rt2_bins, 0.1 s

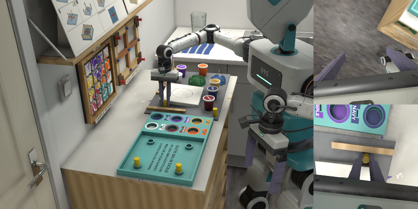R 406 -441 42, 6 8 -99, 80 -59 0, 21. L 382 360 176, 10 0 -100, 0 -100 0, 128. Base. Camera 946 1145 953, -26 -84 -48, -94 33 -6

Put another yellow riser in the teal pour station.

0 128 128 132 128 128 128 255 128 128 128 128 128 128 0 128 128 128
